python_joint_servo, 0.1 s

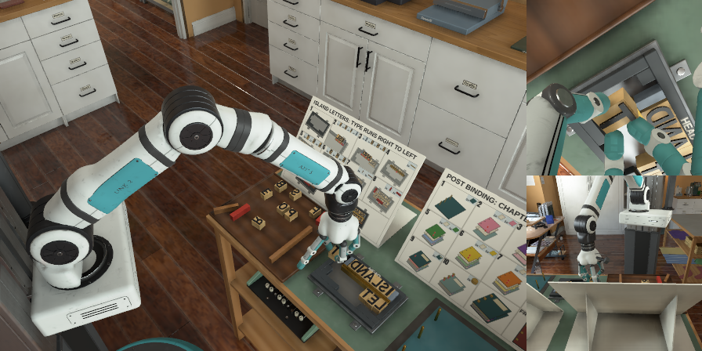R joints 4 50 85 1 45 60, 669 -35 81, 0 1 -100, 44 -90 -1, 24, tips 0 -20 147, 105 -34 136, 12 16 147, -12 16 147, -105 -34 136. Torso joints 727. Base. Camera 287 -684 1057, 21 70 -68, 94 -33 -5
arm.servo_j([0.063, 0.871, 1.485, 0.015, 0.786, 1.041])
arm.gripper.move(0.024)
arm.move_thumb(0.000, -0.020, 0.147)
arm.move_index(0.105, -0.034, 0.136)
arm.move_middle(0.012, 0.016, 0.147)
arm.move_ring(-0.012, 0.016, 0.147)
arm.move_little(-0.105, -0.034, 0.136)
torso.move(0.727)
base.move(0.000, 0.000, 0.000)

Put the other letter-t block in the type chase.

arm.servo_j([0.142, 0.904, 1.430, -0.003, 0.808, 1.026])
arm.gripper.move(0.009)
arm.move_thumb(0.000, -0.017, 0.145)
arm.move_index(0.108, -0.035, 0.133)
arm.move_middle(0.011, 0.015, 0.145)
arm.move_ring(-0.012, 0.015, 0.146)
